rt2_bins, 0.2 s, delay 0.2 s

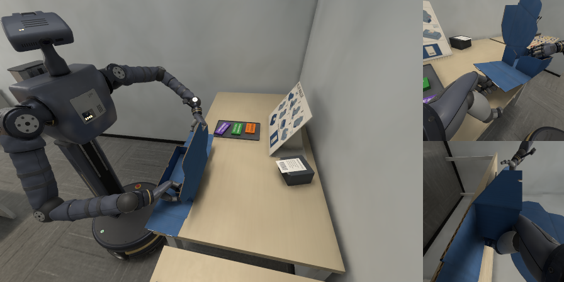R 557 -99 30, 78 19 -60, -7 97 22, 0, tips 15 41 124, 22 53 125, 5 53 125, -13 53 121, -27 53 109. L 453 294 59, -18 -64 -75, -93 35 -8, 42, tips 15 -18 124, 21 -75 126, 4 -75 125, -13 -75 122, -28 -78 110. Base. Camera 879 -510 721, -29 73 -62, 94 33 -6

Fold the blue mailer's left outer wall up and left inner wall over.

0 128 130 128 108 127 128 255 128 128 128 128 128 128 128 128 128 128 128 128 128 130 128 136 116 141 163 103 109 144 128 128 128 128 128 128 128 128 128 128 128 128 128 128 128 128 128 128
